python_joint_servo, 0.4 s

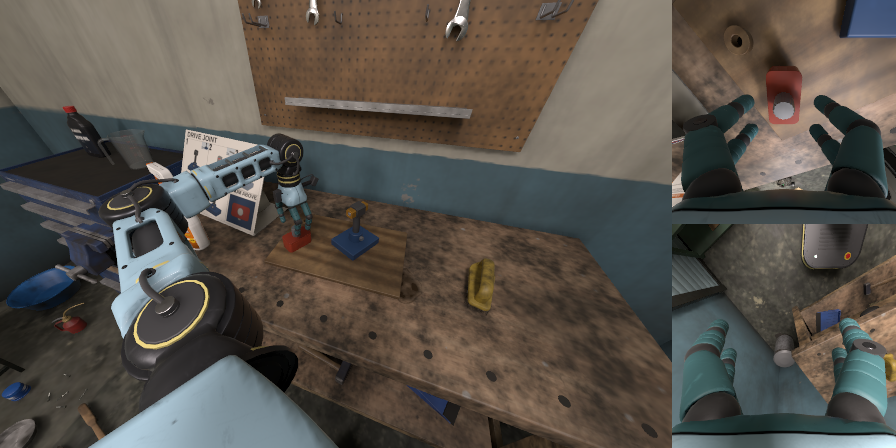R joints 28 135 -3 115 -40 98 105, 298 -368 317, 0 0 -100, 0 100 0, 112, tips 19 -66 131, 19 66 131, -19 66 131, -19 -66 131. L joints 99 101 -92 96 -91 97 -92, 346 563 99, -1 0 -100, 4 -100 0, 61, tips 18 39 131, 19 -39 131, -19 -39 131, -19 39 131. Torso joints 681. Base. Head 51 38. Camera 106 68 514, 49 61 -62, 78 -63 0
right.servo_j([0.488, 2.360, -0.048, 1.999, -0.706, 1.711, 1.838])
right.gripper.move(0.112)
right.move_thumb(0.019, -0.066, 0.131)
right.move_index(0.019, 0.066, 0.131)
right.move_middle(-0.019, 0.066, 0.131)
right.move_ring(-0.019, -0.066, 0.131)
left.servo_j([1.732, 1.758, -1.611, 1.681, -1.591, 1.695, -1.610])
left.gripper.move(0.061)
left.move_thumb(0.018, 0.039, 0.131)
left.move_index(0.019, -0.039, 0.131)
left.move_middle(-0.019, -0.039, 0.131)
left.move_ring(-0.019, 0.039, 0.131)
torso.move(0.681)
base.move(0.000, 0.000, 0.000)
head.move(0.891, 0.664)

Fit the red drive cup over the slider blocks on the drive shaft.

left.servo_j([1.707, 1.763, -1.642, 1.684, -1.593, 1.640, -1.614])
